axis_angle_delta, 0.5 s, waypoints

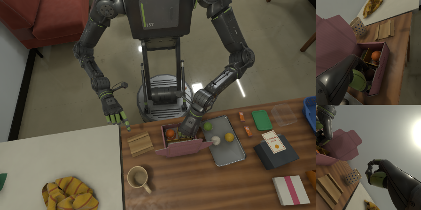R 519 -206 144, 76 12 -63, 51 48 71, 0, tips 33 78 94, 29 110 121, 5 40 64, -10 37 59, -22 37 55. L 518 81 28, -4 3 -100, -80 60 5, 18, tips 15 -23 125, 15 -69 125, 6 -43 72, -10 -40 64, -22 -39 58. Base. Camera 795 -14 876, -45 -3 -89, 5 100 -6

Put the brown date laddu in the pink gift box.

right position: 0.0 0.0 0.0; thumb: 0.1 0.0 0.0; index: 0.0 0.0 0.0; middle: 0.0 0.0 0.0; ring: 0.0 0.0 0.0; little: 0.0 0.0 0.1
left position: 0.0 0.0 0.7; rotation: 0.12 -0.68 0.72 0.1; gripper: 2.6; thumb: 0.0 0.5 0.0; index: 0.0 -0.5 0.0; middle: 0.0 -0.1 0.2; ring: 0.0 0.0 0.1; little: 0.0 0.0 0.2
base: 0.0 0.0 0.0
